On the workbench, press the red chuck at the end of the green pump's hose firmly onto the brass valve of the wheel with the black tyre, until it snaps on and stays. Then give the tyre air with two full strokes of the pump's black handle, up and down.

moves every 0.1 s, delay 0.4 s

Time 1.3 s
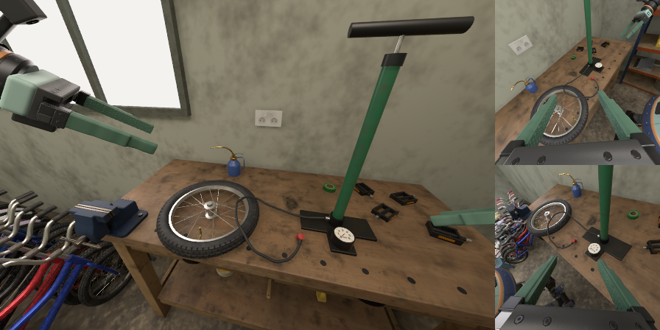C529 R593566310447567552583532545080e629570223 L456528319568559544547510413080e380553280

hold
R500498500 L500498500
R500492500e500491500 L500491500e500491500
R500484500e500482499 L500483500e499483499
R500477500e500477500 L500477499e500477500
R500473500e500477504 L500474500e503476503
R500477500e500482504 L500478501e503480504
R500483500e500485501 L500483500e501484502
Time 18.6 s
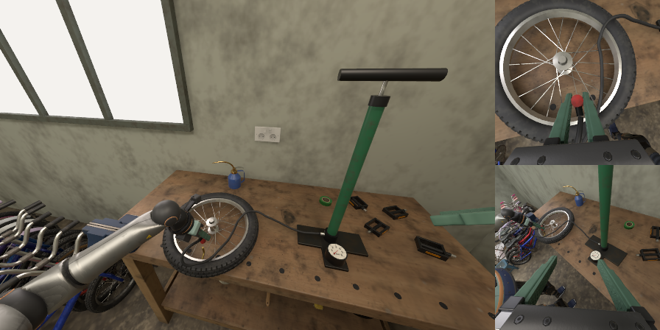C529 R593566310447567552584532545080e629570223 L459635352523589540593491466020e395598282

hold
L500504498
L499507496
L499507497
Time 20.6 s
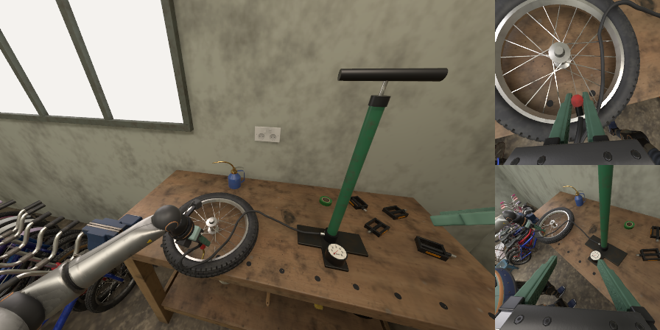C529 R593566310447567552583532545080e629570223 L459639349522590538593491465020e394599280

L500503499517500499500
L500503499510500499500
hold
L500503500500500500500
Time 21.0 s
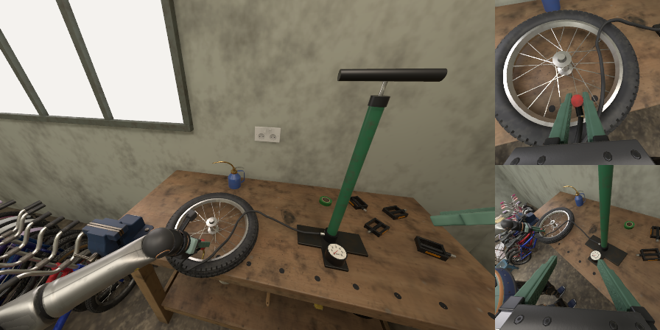C529 R593566310447567552583532545080e629570223 L459639349524576560593498464020e388599272

hold
hold
hold
L500506500
L500509500
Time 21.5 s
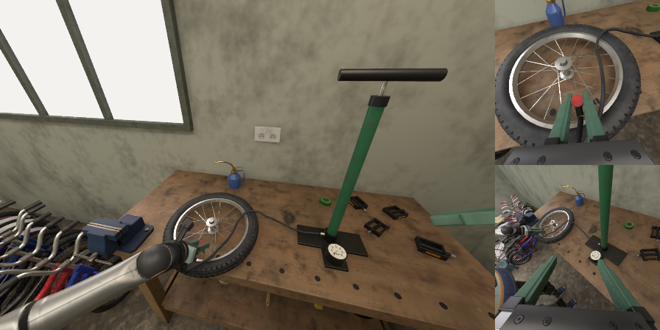C529 R593566310447567552583532545080e629570223 L459639349525568569593502464020e386600266

L500511500
L500512500
L500513500
L500514500
hold
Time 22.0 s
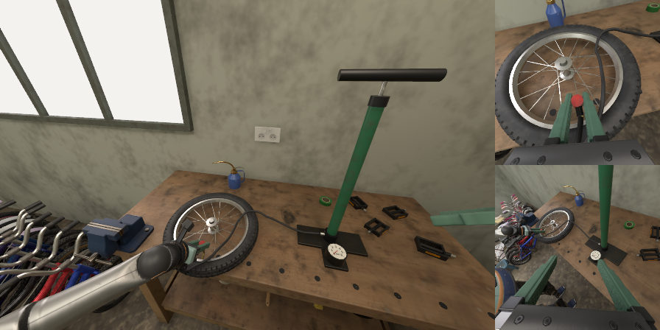C529 R593566310447567552583532545080e629570223 L459639349525567570593502464020e386601266

L500513500
L500512500
L500513500
hold
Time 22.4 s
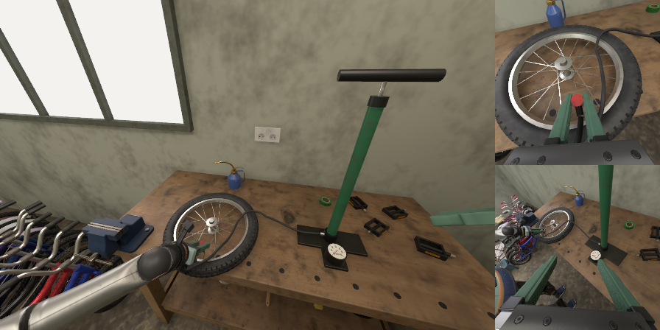C529 R593566310447567552583532545080e628570223 L459640350525567570593503464020e386601266

hold
L499501500498500500500
L499500499497500500500
L499497500495500501500
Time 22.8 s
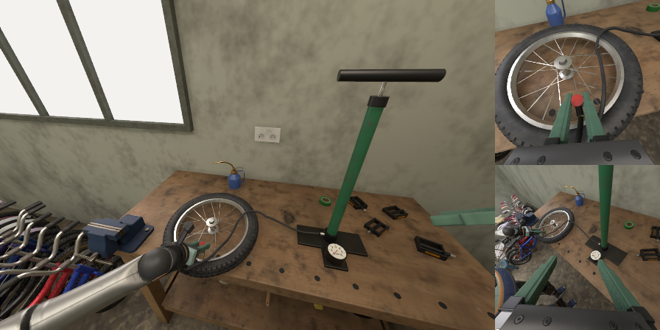C529 R593566310447567552583532545080e628570223 L459640350525566570593503464020e387601266

L499494502494500501500
L500492503494500500500
L501492502495500500500
L501494500497500500500
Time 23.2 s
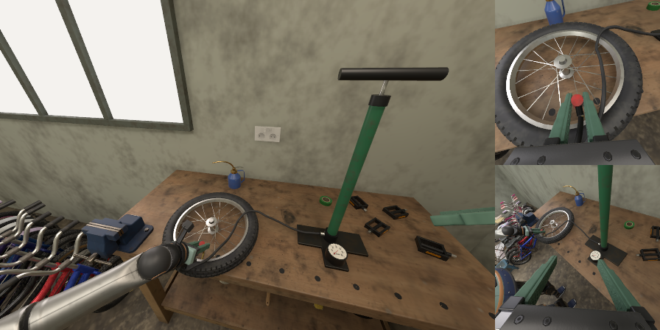C529 R593566309447567552583532545080e628570222 L459640349525568569593502464020e386601265

hold
hold
L500500496
L500503495500500500521
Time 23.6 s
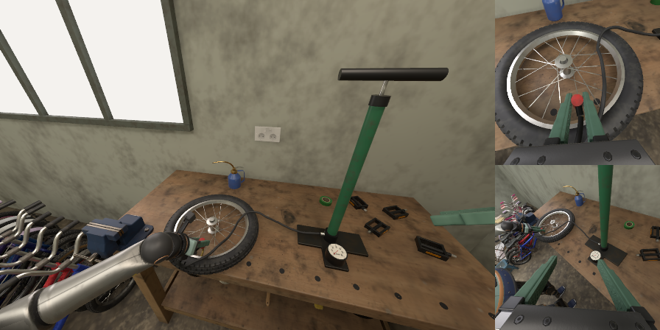C529 R593566309447567552583532545080e629570223 L459638350524574562593499464020e387599269

hold
L501500497
L500500500
hold
hold
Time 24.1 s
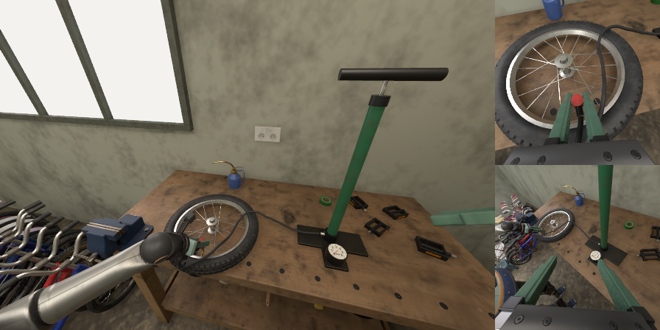C529 R593566309447567552583532545080e629570222 L459638350524575562593499464020e387599269

R497497510503504498500 L500493500
R493493521506508497500 L500485501
R490490527508510496500 L500477501
R490489530510511495496 L500472500500500500510
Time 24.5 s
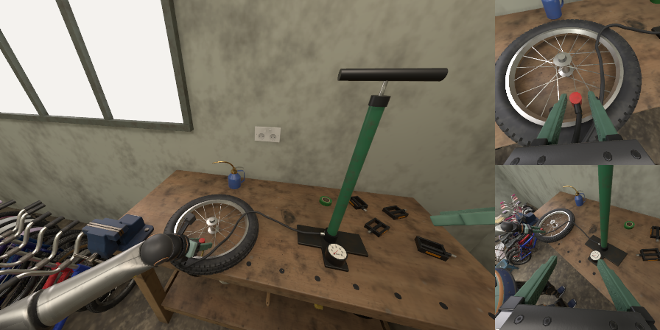C529 R593566310447567552583532545080e629570223 L459639349524575562593499464041e387599269

R489488532511512494500 L498467497
R489488531510513495500 L497466492500500500518
R489488531510513495500 L495467486
R490488531511513495500 L493469482500500500513
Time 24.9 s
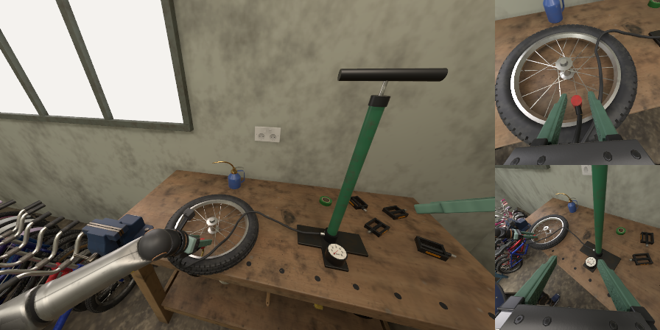C529 R591563317455565561589526538080e628571227 L459633349524575562593499464041e387598271

R490488531511512495500 L491473479
R491488529510511495497 L490478479499500500509e482471490
R494491527509511495500 L490481486
R497494523508510496500 L491483495
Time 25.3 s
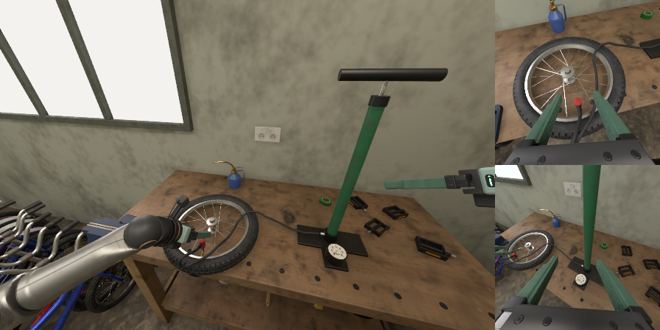C529 R586559329470558576595515526076e626572237 L458620347524575562593500464062e384592272

R500497519506508497500 L495490499
R501498515504505497500
R501499508503503498500 L500500500
R501500503 L500500500
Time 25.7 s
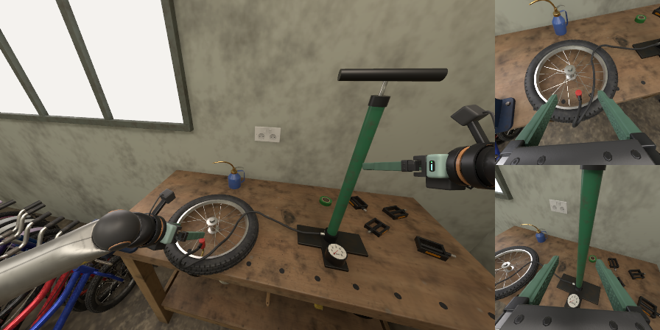C529 R582553343491547588600504508073e621573249 L454608338524575562593500464080e378581269

R500501500500500500500
hold
R501500502500500500493
R504500513
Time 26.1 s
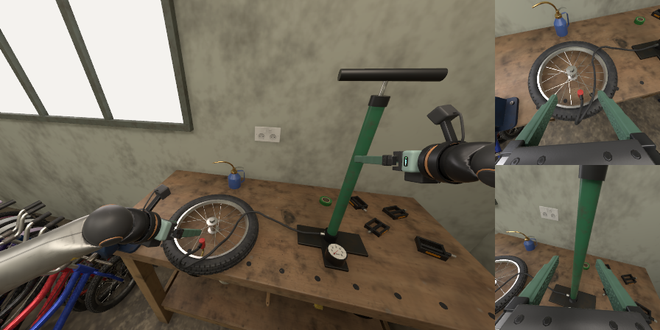C529 R582552350500541591600500500073e618574254 L452606337524575561593499464080e376578268

R506501525500500500489
R506501533
R505500534500500500496
R503500528
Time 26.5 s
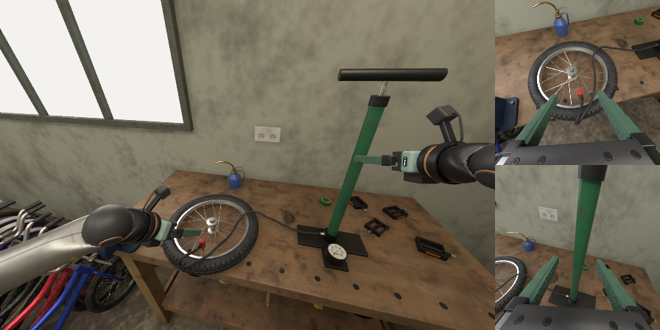C529 R582552350500540591600500500070e618574254 L452606337524575561593500464080e376578268

R501500521
R500499511
R500500503
hold
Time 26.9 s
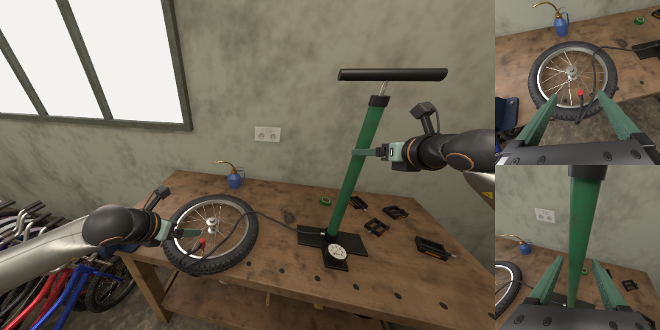C529 R585553363500541591600500500055e614573261 L452606337524575561593500464080e376578268

R500500500500500500460
R500500500500500500460
R500500500500500500460
R500500500500500500460
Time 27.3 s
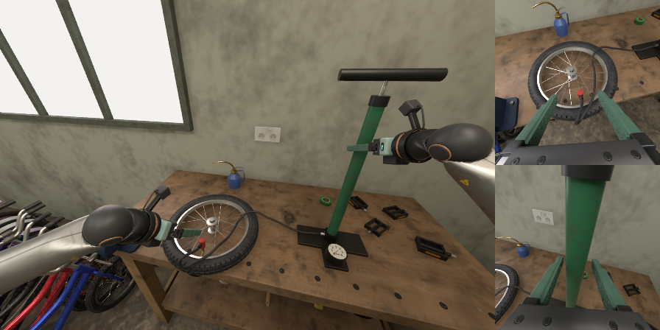C529 R585553368500541591600500500055e611573264 L452606337524575562593499464080e376578268

R503500499500500500465
hold
hold
hold
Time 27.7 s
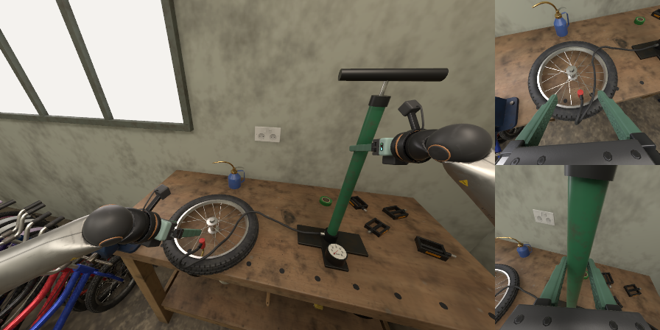C529 R584553368500541591600500500035e611573264 L452606337524575561593499464080e376578268

R504494499
R505487499501501499500
R504479499
R500472498
R496471493
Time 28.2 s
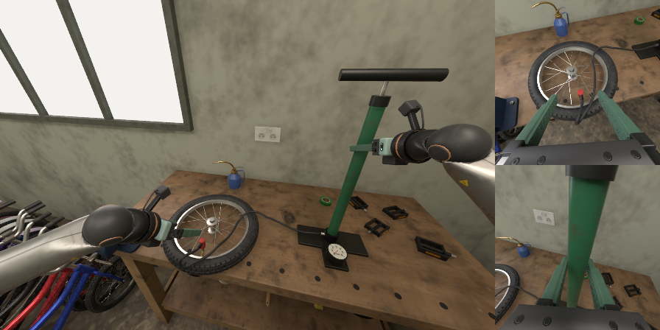C529 R584553368500541591600500500035e611573264 L452606337524575561593499464080e376578268

R496477488
R494486481
R491494475501500501500
R489496471
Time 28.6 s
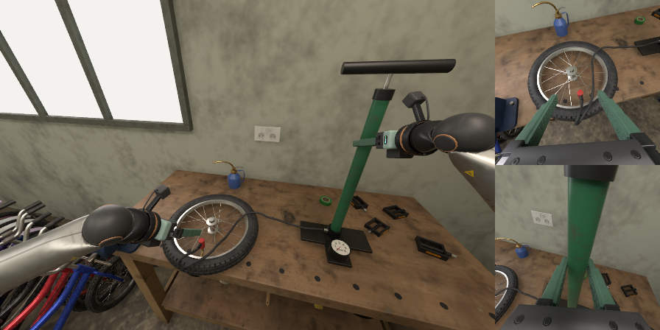C529 R585548368501541591600499499035e610569265 L452606337524575561593500464080e376578268

R489495471
R489496473
R491498477
R493504484
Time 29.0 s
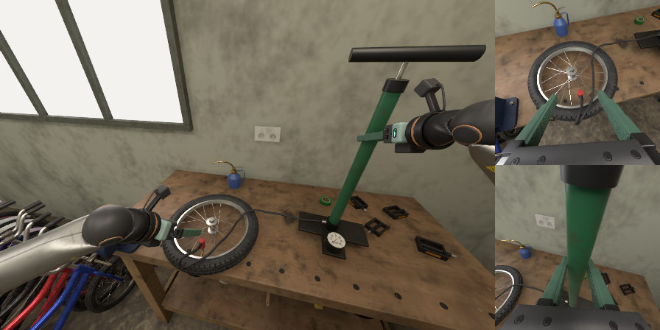C529 R583543361501540591600499499034e612568264 L452606337524575561593500464080e376578268

R497508491
R499510496
R500510498
R499509498
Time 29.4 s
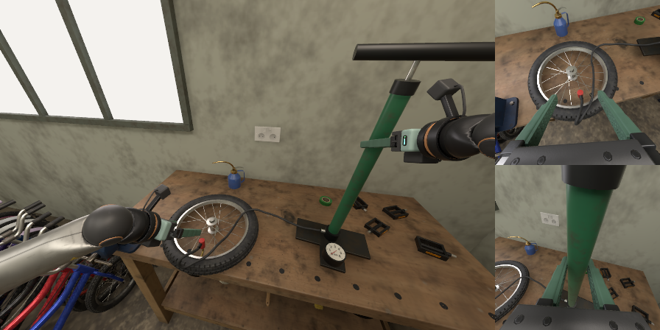C529 R579543350501541591600500499034e615568260 L452606337524575561593499464080e376578268

R499507498
R499507498
R500510499
R500512500
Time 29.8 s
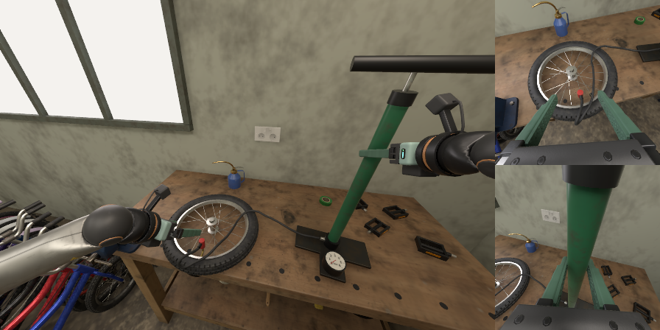C529 R578548348501541591600500499034e617572256 L452606337524575561593500464080e376578268

R500513500
R500514500
hold
hold
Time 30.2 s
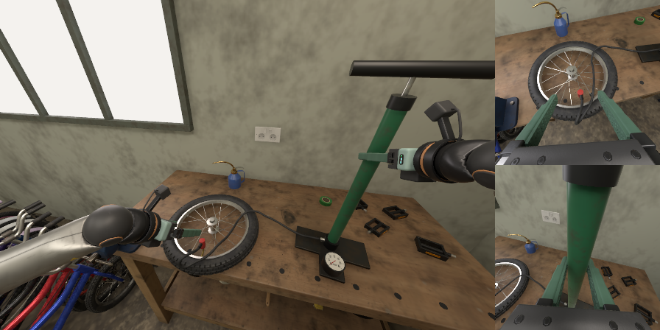C529 R578550348501538592600499499034e618573256 L452606337524575561593499464080e376578268

R502514505
R503514510
R504514514
R504513515
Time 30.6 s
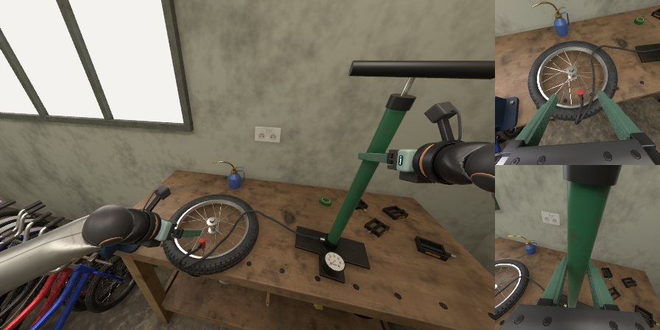C529 R578550349501537593600499499034e618574255 L452606337524575561593499464080e377578268

R503511513
R503509510
R502508507
R502506504
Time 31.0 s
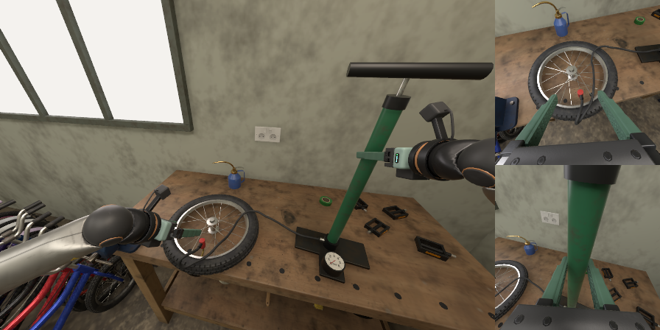C529 R579550352501538593600500499034e616574257 L452606337524575561593499464080e376578268

R501505501
R501505500
hold
hold
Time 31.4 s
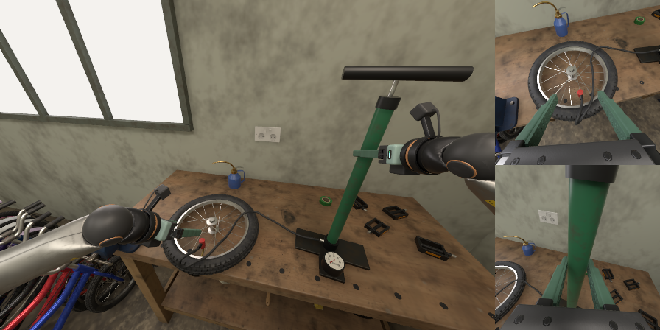C529 R580552357500539592600501499034e615574259 L452606337524575561593499464080e376578268

R500498499501500500500
hold
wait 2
R500497498
hold
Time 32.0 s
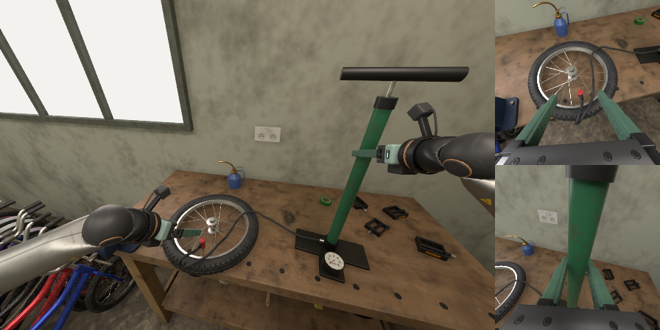C529 R580552358500539592600501499034e614574260 L452606337524575561593499464080e376578268

hold
hold
R499499500500500500526
hold
hold
R500504499
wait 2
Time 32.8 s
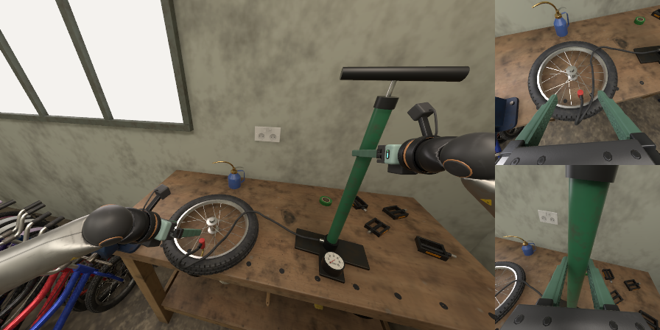C529 R580552358501539592600501499034e614574260 L452606337524575561593500464080e376578268

hold
hold
hold
hold
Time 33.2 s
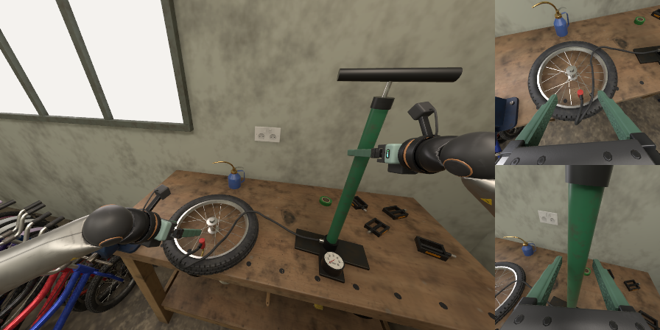C529 R580552358501539592600501499060e614574260 L452606337524575561593499464080e376578268

hold
hold
hold
hold
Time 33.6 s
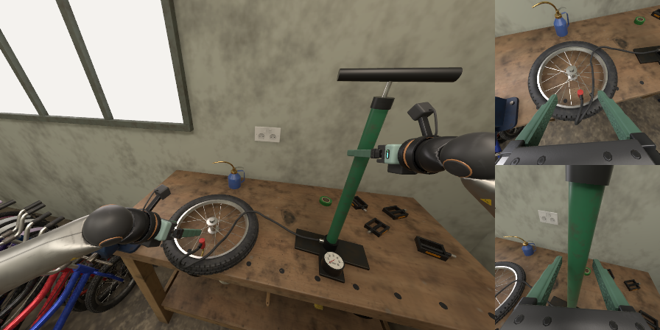C529 R580552358501539592600501499060e614574260 L452606337524575561593499464080e376578268

R501503492499500499500
R501504482
R501500473
R500495469
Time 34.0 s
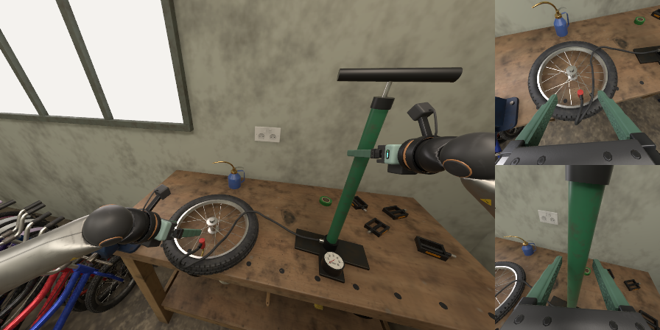C529 R580552358501539592600501499060e614574260 L452606337524575561593499464080e376578268

R500489466
R500486468500500501500
R501486479503499504500
R503490492506499509500
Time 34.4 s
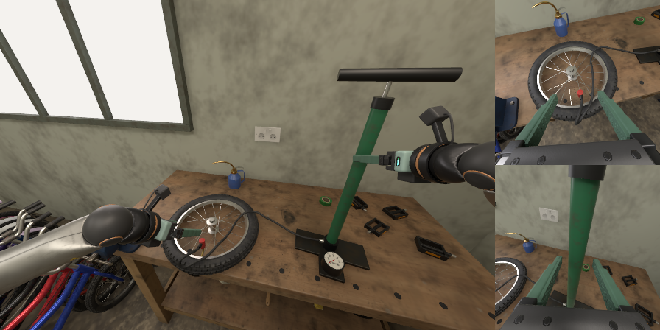C529 R580552349501540592600500499060e617574255 L452606337524575561593499464080e376578268

R505491498509498512500
R505489498511498514500
R506488496511498514500
R506488496511498514500
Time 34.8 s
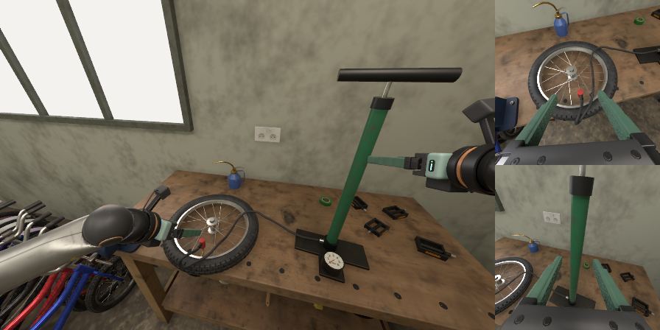C529 R581547338499536593600504500060e621573249 L452606337524575562593499464080e376578268

R506488497511498514500
R506488496512497514500
R507488496512497514500
R506488496511498514500
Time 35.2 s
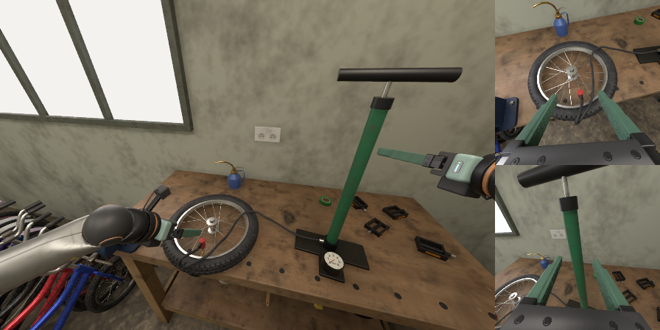C529 R583543337491523597598521504060e624577240 L452606337524575561593499464080e376578268

R506487497511498514500
R506487498511498514500
R506488499511498514500
R506488499512498514500
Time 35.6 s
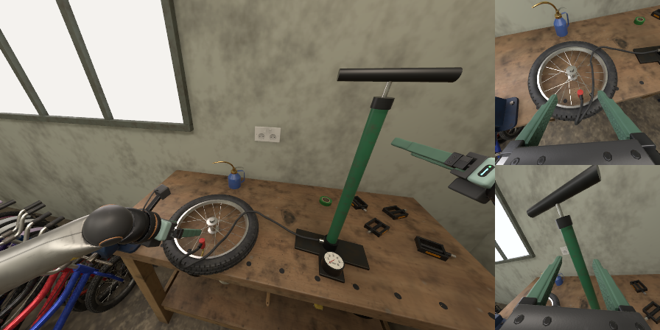C529 R586538335484503599591540513060e624583231 L452606337524575561593499464080e376578268

R505488499512498514500
R505488500511498514500e483524510
R505488501511498515500e481523513
R505488502511498515500
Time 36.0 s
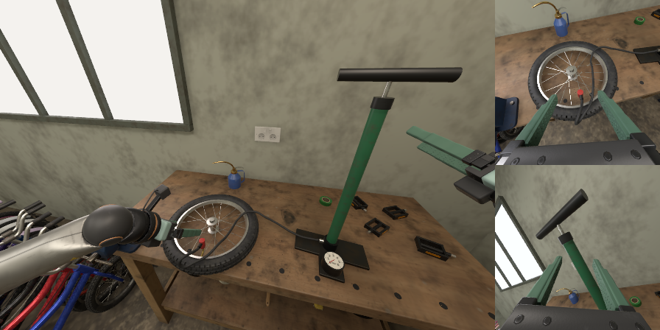C529 R588532334482483597580556524060e621592229 L452606337524575561593499464080e376578268

R504488503511498514500
R504487503512498514500
R504488504512498514500
R503488505511498514500
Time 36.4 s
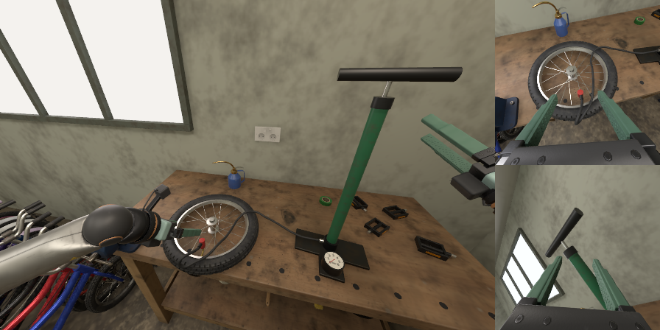C529 R591526334486462591563567538060e613602233 L452606337524575562593500464080e376578268

R502488505511498514500
R502488505511498513500
R503489506510498512500
R502491505509499511500
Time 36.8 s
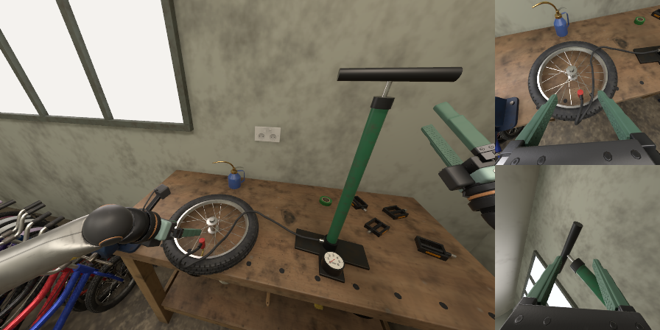C529 R593521335493444583547571552060e601611242 L452606337524575562593500464080e376578268

R501493503507499509500e470503517
R501495503505499507500e477501513
Re488500507
hold
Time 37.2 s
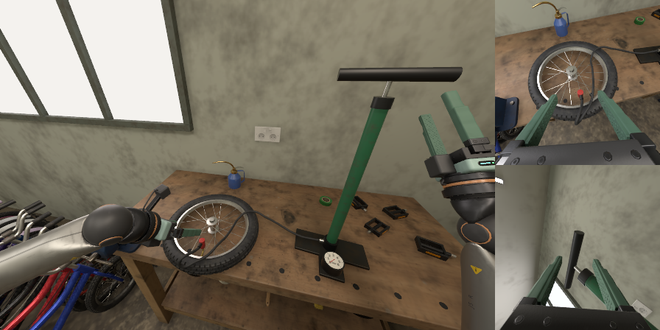C529 R594516338503432573531570564060e587616253 L452606337524575562593500464080e376578268

hold
hold
R501493508501500501500
R502486517501499501494
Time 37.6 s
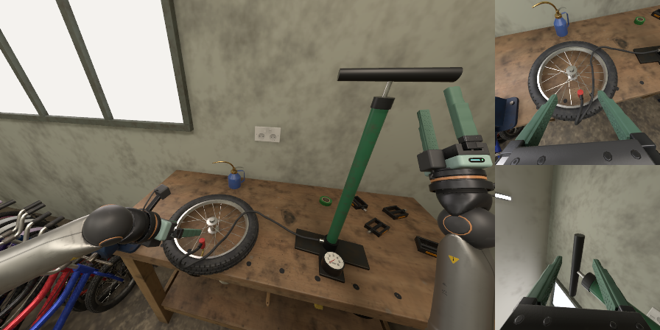C529 R595515339508428569525568569060e578616258 L452606337524575561593499464080e376578268

R502481522501499501500
R503480523501499501491
R502480521
R502481519
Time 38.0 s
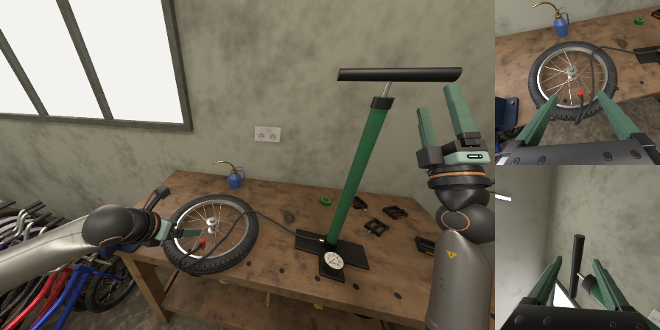C529 R595513341508427568524568569060e578616260 L452606337524575562593500464080e376578268

R501485514
R501489510
R501495505
hold
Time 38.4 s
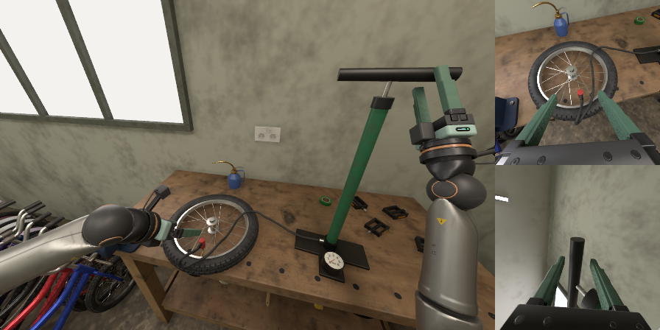C529 R596504351508427567523567571050e579607268 L452606337524575562593500464080e376578268

R500500500
R500500500500500500460
R500500500500500500460
R500500500500500500460
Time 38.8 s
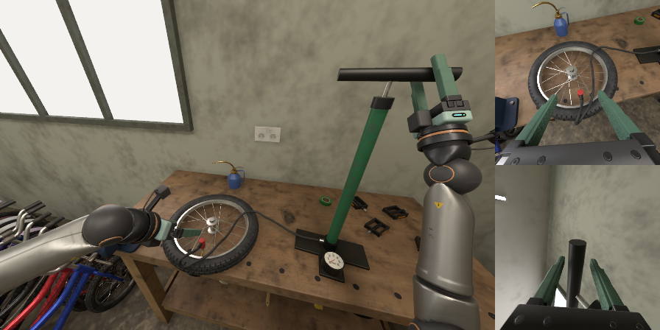C529 R596500354508427568523567570050e579602273 L452606337524575562593499464080e376578268

R500500500500500500463
hold
hold
hold
hold
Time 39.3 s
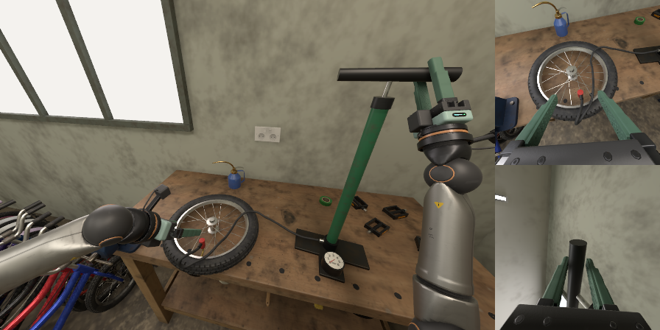C529 R596500354508426567523567571029e579601273 L452606337524575562593499464080e376578268

R501487502e499490507
R501470502e497479516
R500454499e495468522
R500446498e495461523
R500444498e496457521
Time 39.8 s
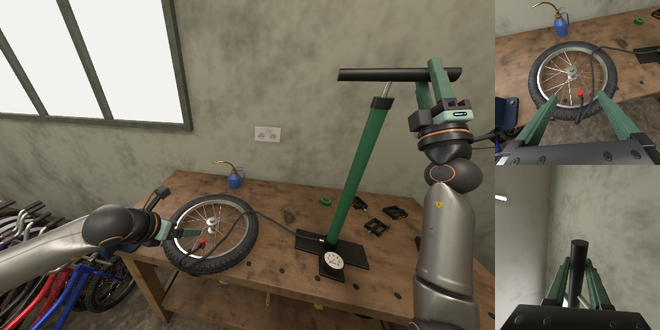C529 R596500354508426567523567571027e579601273 L452606337524575562593499464080e376578268

R501445499e497456517
R501445499e498454513
R501445498e499453509
R501446498e501450506
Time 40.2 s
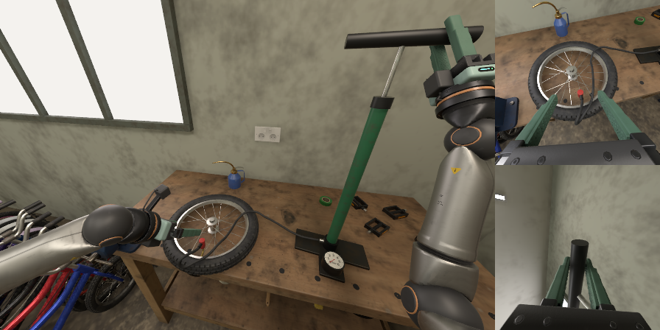C529 R596483355508427568523568570027e577589281 L452606337524575562593500464080e376578268

R501447498e501449502
R500446497e501447498
R500446496e501449492
R500446495e502446487
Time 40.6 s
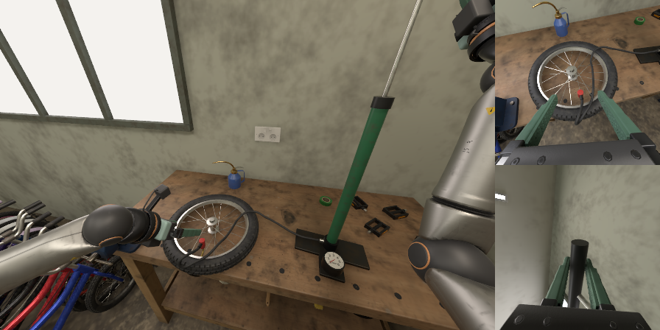C529 R596457355508427568522568570027e576568288 L452606337524575562593499464080e376578268

R500446494501501500500e501443482
R500450493e500444477
R500455493e498445471
R501466493e498454471
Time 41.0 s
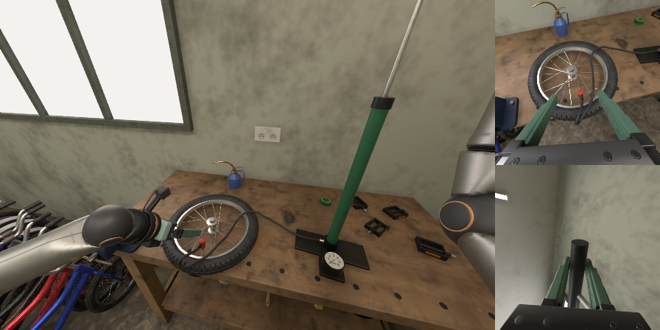C529 R596434354507427568522568570027e576546287 L452606337524575561593499464080e376578268

R501476494e496461470
R502485496e494468472
R502497498e500494493
R500508502e506519512
